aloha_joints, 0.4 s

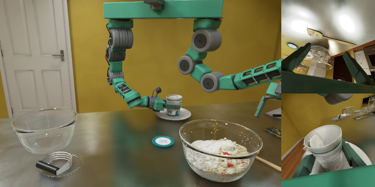R joints -39 -54 31 111 110 -100 120, 44 102 66, -52 83 -19, 85 53 1, 68. L joints 61 -34 85 66 146 160 28, 305 513 142, 43 -33 -84, 62 79 0, 104. Torso joints 414. Base. Camera 1222 274 488, -91 -29 -29, -31 95 0
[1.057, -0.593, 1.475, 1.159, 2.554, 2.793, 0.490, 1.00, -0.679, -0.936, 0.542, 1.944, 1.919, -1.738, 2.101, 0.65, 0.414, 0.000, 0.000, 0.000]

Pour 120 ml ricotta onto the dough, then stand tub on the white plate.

[1.057, -0.592, 1.476, 1.158, 2.553, 2.793, 0.489, 1.00, -0.681, -0.937, 0.542, 1.945, 1.909, -1.735, 2.103, 0.57, 0.414, 0.000, 0.000, 0.000]
